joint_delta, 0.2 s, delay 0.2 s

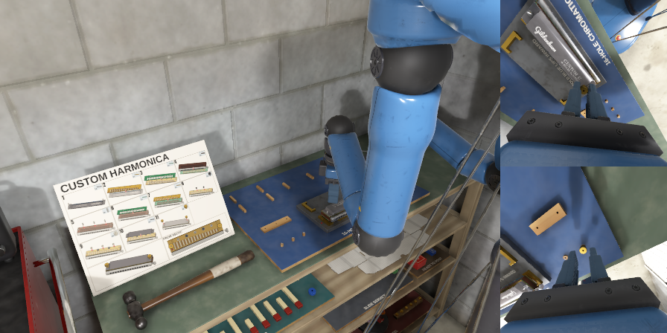R joints 5 -10 117 0 -107 -163, 367 -239 65, 0 0 -100, -37 -93 0, 24. L joints -27 -4 118 0 -113 70, 368 67 105, 2 -1 -100, -67 74 -2, 15. Torso joints 780. Base. Camera -287 726 757, 74 -43 -51, -53 -85 -5

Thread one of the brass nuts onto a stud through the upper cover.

R500501499500500500500 L513494502500503929495 B500500500
